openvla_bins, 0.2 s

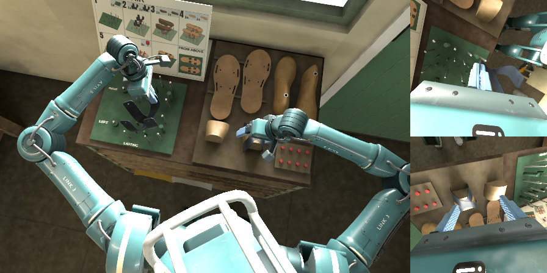R 155 2 955, -32 17 93, -94 -19 -29, 92. L -161 -118 930, 22 47 86, -2 88 -47, 2. Base. Camera 1951, 0 -26 -97

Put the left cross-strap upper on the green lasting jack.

134 132 135 121 150 122 213 118 128 129 146 117 147 0 128 128 128
